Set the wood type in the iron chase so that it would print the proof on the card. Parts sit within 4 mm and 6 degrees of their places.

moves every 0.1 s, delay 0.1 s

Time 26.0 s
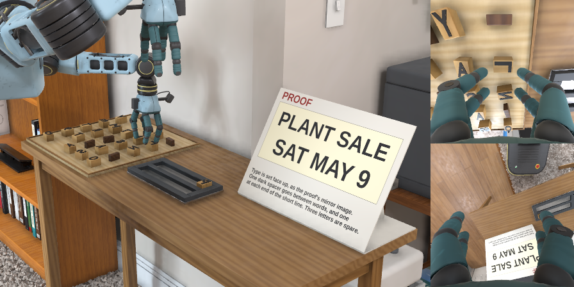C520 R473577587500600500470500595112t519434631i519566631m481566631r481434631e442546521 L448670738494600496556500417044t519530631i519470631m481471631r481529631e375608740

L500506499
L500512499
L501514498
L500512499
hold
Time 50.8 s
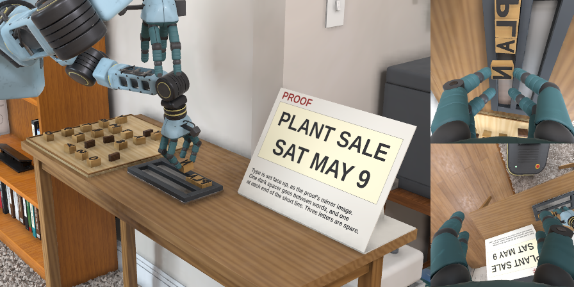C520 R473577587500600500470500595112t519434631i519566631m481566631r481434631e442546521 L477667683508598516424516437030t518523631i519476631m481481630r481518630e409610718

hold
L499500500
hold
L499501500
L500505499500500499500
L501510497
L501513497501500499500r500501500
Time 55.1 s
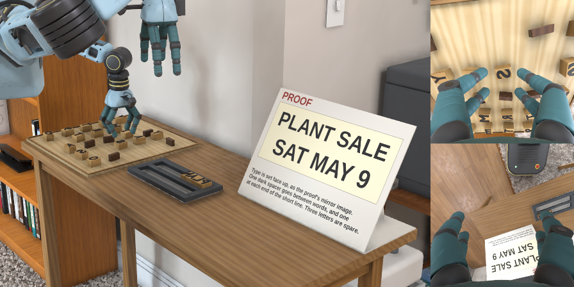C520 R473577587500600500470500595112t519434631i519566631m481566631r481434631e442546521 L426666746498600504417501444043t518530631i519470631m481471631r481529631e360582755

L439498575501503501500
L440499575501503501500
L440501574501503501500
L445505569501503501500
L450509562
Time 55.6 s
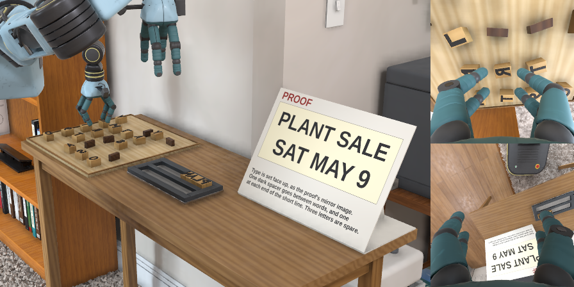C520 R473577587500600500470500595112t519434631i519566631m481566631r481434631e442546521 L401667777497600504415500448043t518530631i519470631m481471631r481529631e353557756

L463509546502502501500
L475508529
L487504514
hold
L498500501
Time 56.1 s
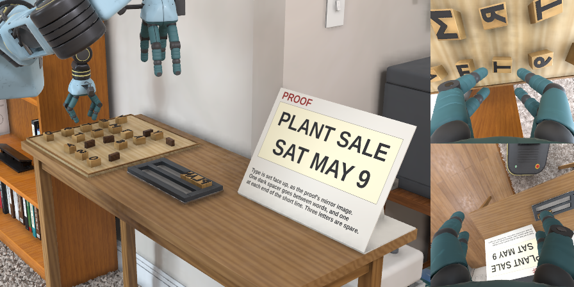C520 R473577587500600500470500595112t519434631i519566631m481566631r481434631e442546521 L391670789497600506414500449043t518530631i519470631m481471631r481529631e352557756

hold
hold
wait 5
L501505497
L501510496
L501513497
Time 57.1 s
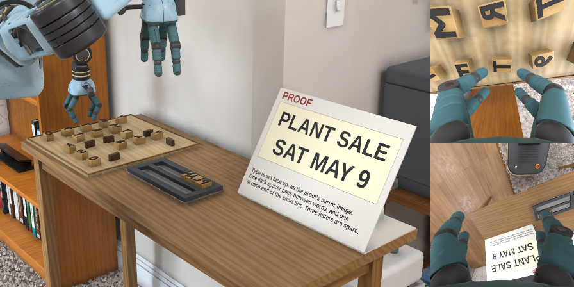C520 R473577587500600500470500595112t519434631i519566631m481566631r481434631e442546521 L391671789496600506414500449043t518530631i519470631m481471631r481529631e352558756

L500511498
L500507498
hold
hold
hold
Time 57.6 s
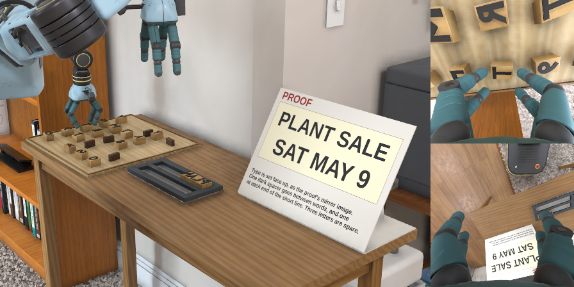C520 R473577587500600500470500595112t519434631i519566631m481566631r481434631e442546521 L391674789496600506414500449043t518530631i519470631m481471631r481529631e353561756

Lt500495500i500505500m500505500r500495500
hold
Li500505500m500505500r500495500
Lt500496500i500505500m500504500r500496500
Li500504499m500504499r500496499
Lt500494499i500509498m500509498r500491498
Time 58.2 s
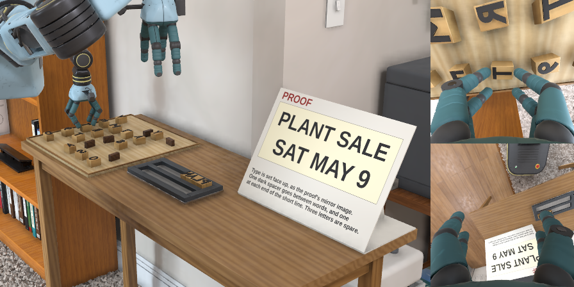C520 R473577587500600500470500595112t519434631i519566631m481566631r481434631e442546521 L391674789496600506414500449032t518524631i519476631m481477631r481523631e353561756

Lt500492497i500513496m500513496r500487496
hold
Lt500491498i500514496m500508498r500492498
Lt500492499i500512497m500502500r500498500
Lt500493499i500511497r500501501
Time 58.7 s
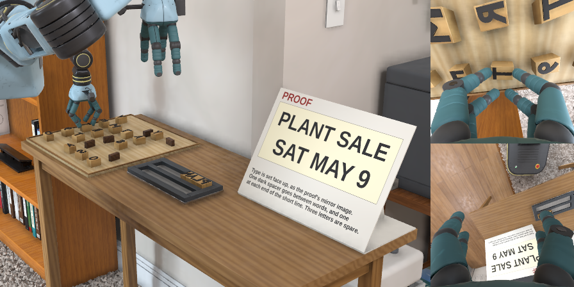C520 R473577587500600500470500595112t519434631i519566631m481566631r481434631e442546521 L391674789496600506414500449029t518522630i519477631m481490627r481510627e353561756

L499494500t500495499i500509498m500496501r500504501
L500486499t500496499i500507499m500495502r500505502
L504475494t500497500i500505499m500494502r500506502
L511468485500500499500t500498500i500505499m500494502r500506502e496475497
L523472469500499499500t500499500i500504499m500495501
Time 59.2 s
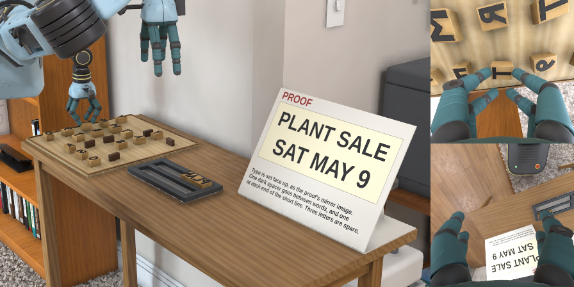C520 R473577587500600500470500595112t519434631i519566631m481566631r481434631e442546521 L392670788496600506414500450030t518523631i519476631m481485629r481516629e352556756

L535481454500498498500m500496501r500504501
L545491440501497498500i500503500
L553496433501497497500i500503499
L556499428501497497500t500497499i500505499m500501500r500499500
L558499427502497496500
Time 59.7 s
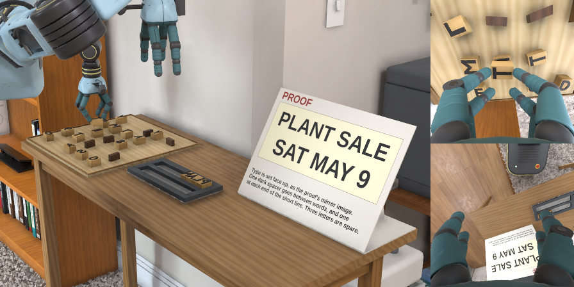C520 R473577587500600500470500595112t519434631i519566631m481566631r481434631e442546522 L407664769498600507415502447031t518523631i519476631m481480631r481520631e353559756

L558499427502497496500t500496499i500506498m500502499r500498499
L558498427502496496500
L558498427502496497500i500506499
L558498426502496497500m500501500r500499500
L558498426502497497500i500507499m500502500r500498500e550569474
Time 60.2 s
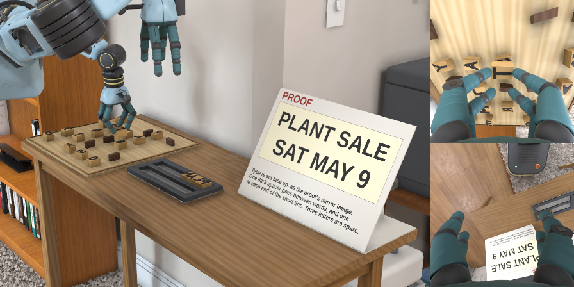C520 R473577587500600500470500595112t519434631i519566631m481566631r481434631e442546522 L428664744501600509417506444030t518523631i519477631m481482630r481518630e358580755

L558499425502497496500t500496499
L558498425502497496500m500501500r500499500
L558499425502497496500i500505498m500499500r500501500
L557499425502497497500t500497500i500504499m500498501r500502501
L557501426502497497500t500498500m500497501r500503501
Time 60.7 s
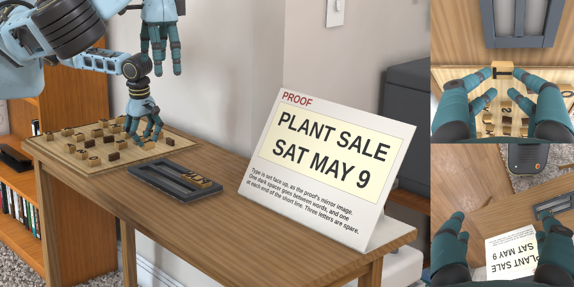C520 R473577587500600500470500595112t519434631i519566631m481566631r481434631e442546521 L453664713504599512421511440030t518523631i519477631m481484630r481517630e385607739

L552504431502498497500i500503500
L546507439502498497500m500498500r500502500
L533508455m500498500r500502500
L521506471i500503499
L510504486t500499499
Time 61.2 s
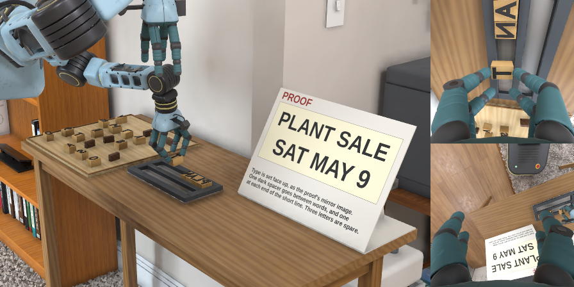C520 R473577587500600500470500595112t519434631i519566631m481566631r481434631e442546521 L471666691506599515423514438031t518523631i519476632m481481630r481519631e402612723

hold
L500501499t500498499i500504499r500499500
Lt500495499i500508498m500504499r500496499
L499500500500500499500t500492499i500511497m500508498r500492498
Li500512497m500508498r500492498
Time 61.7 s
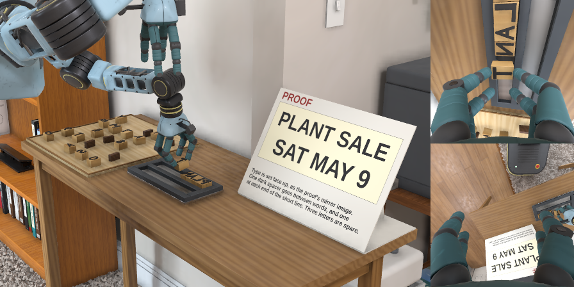C520 R473577587500600500470500595112t519434631i519566631m481566631r481434631e442546521 L474667687507599515423515438030t518523631i519476631m481480630r481519630e405613719

Lt500494499i500510498m500504499r500496499
L499501501t500496499i500507499m500498501r500502501
L499506500500499499500t500497499i500505499m500496501r500504501e502499500
L500511499t500498499m500495501r500505501
L500513499i500504499m500496501r500504501
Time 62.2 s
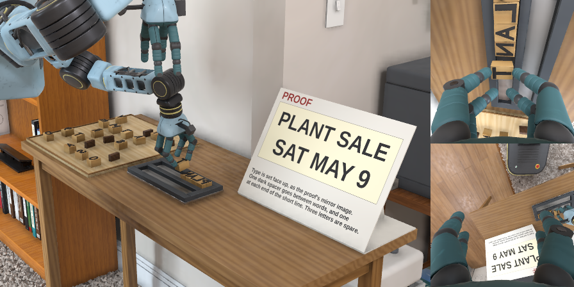C520 R473577587500600500470500595112t519434631i519566631m481566631r481434631e442546521 L474667687508598516423516438030t518522631i519476632m481485630r481515630e405613719

L500512498500499499500t500498500m500497501r500503501
L498509498i500503499r500503501
L496506497499499501500m500498500
L498506500495500506500
L501508502491500512500t501498499
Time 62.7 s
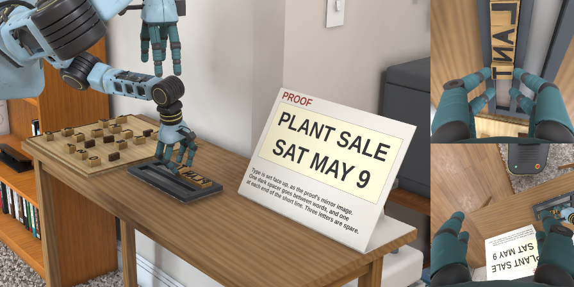C520 R473577587500600500470500595112t519434631i519566631m481566631r481434631e442546521 L474672686508598516424516437031t518523632i519476632m481481631r481520631e405613718

L504507503491500511500i500503499
L504504501t500499499r500501500
L503501500497500503500i500504499r500500499
Lt500496499i500507498m500503499r500497499
Lt500494499i500510498m500507499r500493498
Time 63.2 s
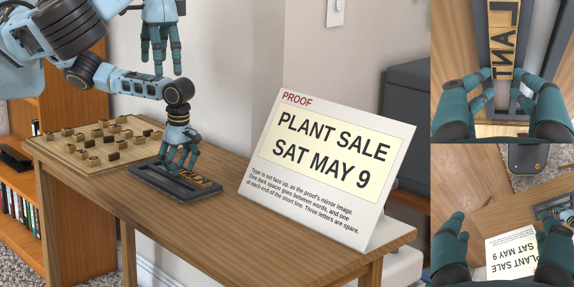C520 R473577587500600500470500595112t519434631i519566631m481566631r481434631e442546521 L475674686497600507423502436031t518523631i519476631m481480630r481520631e408612716

Lt500492498i500512497m500509498r500491498
Lr500494498
L499500500t500494499i500509498m500501500r500499500
Lt500496499i500507498m500497501r500503501
Lt500497499i500505498m500495501r500505501
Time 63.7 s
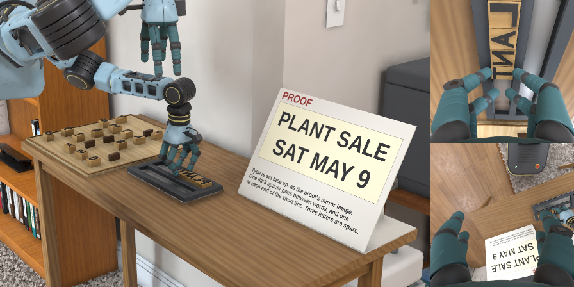C520 R473577587500600500470500595112t519434631i519566631m481566631r481434631e442546521 L475674686497600507423502436029t518523631i519477631m481488629r481513629e408612716

L499500501i500504499m500495501r500505501
L498500501t500498500m500496501r500504501
hold
Lt500496500i500507499m500501500r500499500
Lt500495499
Lt500496499i500506499
Lt500497499i500505499m500499500r500501500
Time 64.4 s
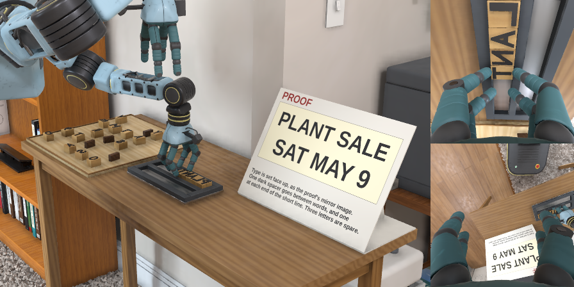C520 R473577587500600500470500595112t519434631i519566631m481566631r481434631e442546521 L475674686497600507423502436030t518523631i519476631m481482630r481518630e408612716

Lt500498499i500504499m500498500
Lt500499499i500502499m500499500r500501500
L499501501499500499500t500499500i500501500m500501500r500499500
L499501501498500498500t500502500i500498500m500499500r500501500
L499501501497500498500t500504500i500496500m500496500r500504500
L499500501497500498500t500508501i500492500m500490501r500510501
L499498501t500508501i500495500m500490501r500510501
L498493501t500507501i500498500
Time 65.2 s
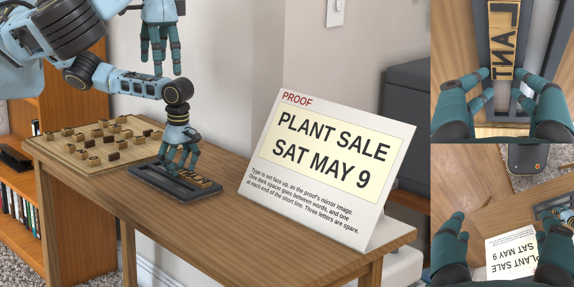C520 R473577587500600500470500595112t519434631i519566631m481566631r481434631e442546521 L475675686499600504423502436041t518528631i519471631m481477631r481523631e407613717

L498486502t500505499
L496479509t500499499m500497500r500502500
L492475520t500497500
L486478538m500499500r500501500
L479485556t500498500
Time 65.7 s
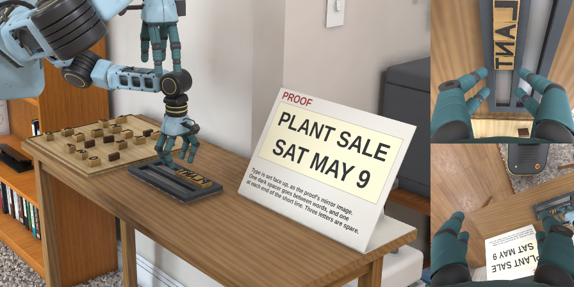C520 R473577587500600500470500595112t519434631i519566631m481566631r481434631e442546521 L473667691500600503423502436044t518530631i519470631m481471631r481529631e404612722

L474493571501499501500
L470497580e463485544
L469499583501499502500
L468499584
L468499585
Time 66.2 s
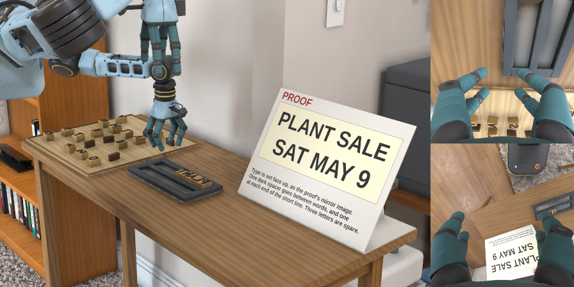C520 R473577587500600500470500595112t519434631i519566631m481566631r481434631e442546521 L462666720498600504424501435043t518529631i519470631m481471631r481529631e390606738

L468499585501499501500
L468499585501499501500
L468499585
L468500584501499501500
L469501584501499501500
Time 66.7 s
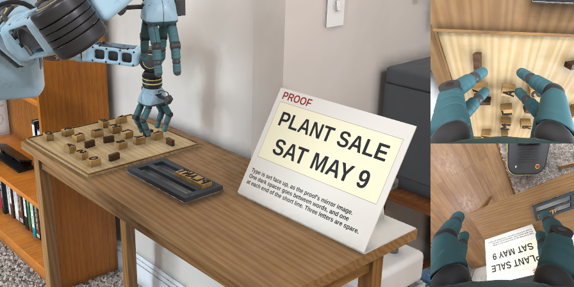C520 R473577587500600500470500595112t519434631i519566631m481566631r481434631e442546521 L451666750497600504424501435043t518529631i519470631m481471631r481529631e378599747

L470504581
L472508574501499501500
L477510560
L483509541
L490506523
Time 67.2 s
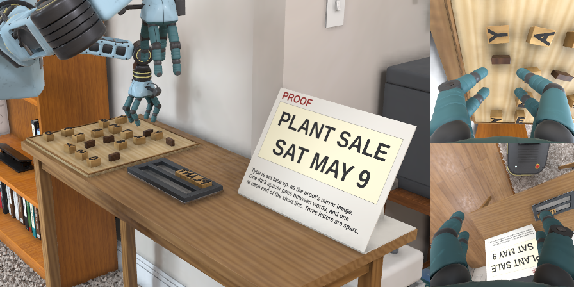C520 R473577587500600500470500595112t519434631i519566631m481566631r481434631e442546521 L441668779496600504425499434043t518529631i519470631m481471631r481529631e373594750

L495503510
hold
hold
hold
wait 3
L500499499
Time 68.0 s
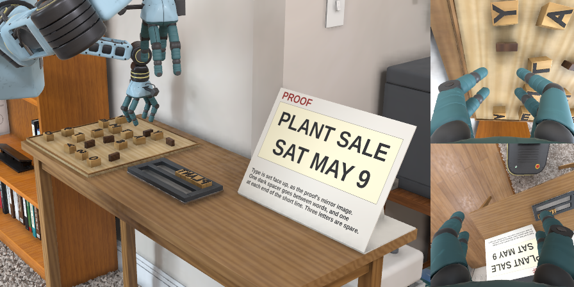C520 R473577587500600500470500595112t519434631i519566631m481566631r481434631e442546521 L439670783496600505425500434043t518529631i519470631m481471631r481529631e374594750

hold
L500499499
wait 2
L501499496
L502499493
L506499486500499500500
L509499481
L510499481
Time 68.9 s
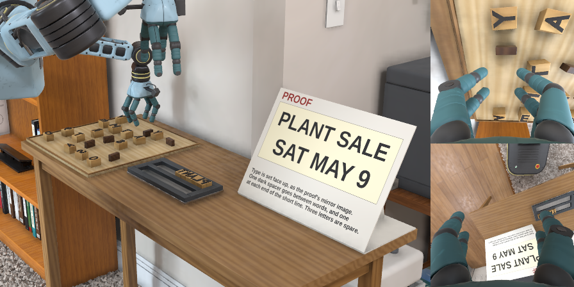C520 R473577587500600500470500595112t519434631i519566631m481566631r481434631e442546521 L440670780496600505426500433043t518529631i519470631m481471631r481529631e374594750

L508499484500499500500
hold
hold
L500500498
hold
